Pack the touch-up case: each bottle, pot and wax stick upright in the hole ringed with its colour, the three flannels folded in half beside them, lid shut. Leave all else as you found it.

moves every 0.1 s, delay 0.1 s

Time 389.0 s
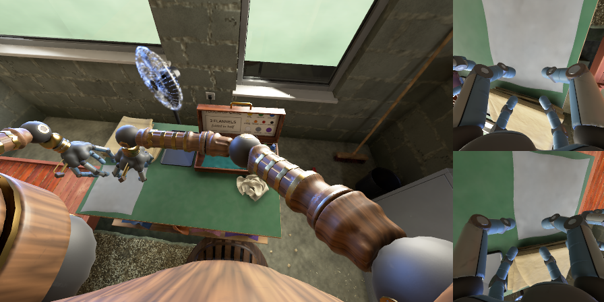C557 R388693345467594500439478576080t500450679i550500679m500550679r450500679e514621325 L348696350534594497428524434081t500551679i550500679m500450679r450500679e331572266

R479514507 L494513501
R487515506 L497512501
R495514506 L500512501
R499514505 L502511501
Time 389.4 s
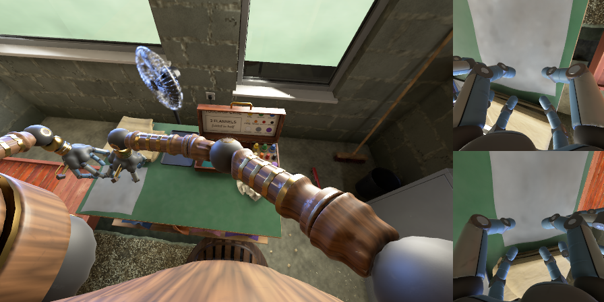C557 R378701348467594500439478576080t500450679i550500679m500550679r450500679e501617319 L344702351534594497428524434081t500551679i550500679m500450679r450500679e332577268

R501513503 L501509501
R501511501 L501507500
R502506500 L501504499
hold
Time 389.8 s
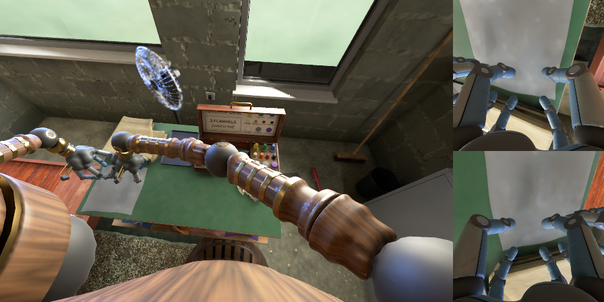C557 R377707349466594501439477576080t500450679i550500679m500550679r450500679e498618316 L344707352534594497428524434081t500551679i550500679m500450679r450500679e332581269

hold
hold
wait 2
R502499499 L502499499
R503498499 L503498499e500499505
